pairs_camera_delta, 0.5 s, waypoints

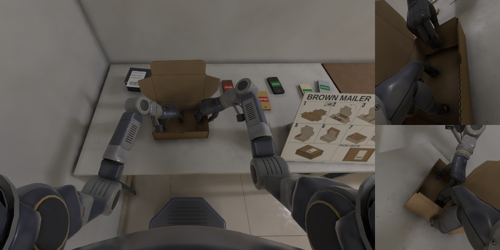R 78 -22 761, -15 48 86, -99 -3 -16, 25, tips 16 28 123, 24 68 125, 6 67 124, -10 43 58, -22 39 57. L -70 -4 779, 0 50 86, -85 45 -26, 79, tips 14 0 124, 24 -94 126, 6 -94 125, -10 -41 64, -21 -39 58. Base. Head 0 59. Camera 683, 0 -51 -86

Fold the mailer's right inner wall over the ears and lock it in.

R: position x=+7 y=+0 z=-1 rotation rx=-2.9 ry=-9.3 rz=+6.1 grip=-21 thumb thumb_x=+1 thumb_y=+17 thumb_z=-5 index index_x=-1 index_y=-7 index_z=-2 middle middle_x=+0 middle_y=-9 middle_z=-2 ring ring_x=+0 ring_y=-2 ring_z=+4 little little_x=+1 little_y=+1 little_z=-2 | L: position x=+1 y=+7 z=+9 rotation rx=-0.5 ry=+0.5 rz=-0.1 thumb thumb_x=+2 thumb_y=+0 thumb_z=+1 index index_x=+0 index_y=+0 index_z=+0 middle middle_x=+1 middle_y=+0 middle_z=+0 ring ring_x=+0 ring_y=+0 ring_z=-1 little little_x=+1 little_y=+0 little_z=-1 | base forward=+0 left=+0 turn_left=+0.0 | head pan=+0.1 tilt=+0.0
